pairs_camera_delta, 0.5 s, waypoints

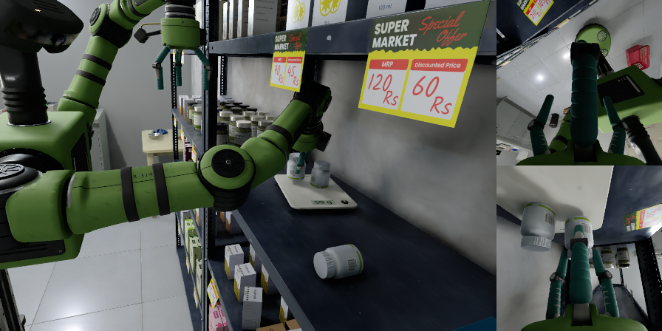R 134 -14 829, -1 56 83, -88 39 -28, 49. L -154 -178 705, -5 94 33, 33 33 -89, 102. Camera 341, 5 -94 -33

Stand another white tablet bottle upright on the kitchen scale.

R: position x=+4 y=+11 z=+14 rotation rx=-0.4 ry=+1.6 rz=+2.5 grip=-15 | L: position x=+0 y=+0 z=-1
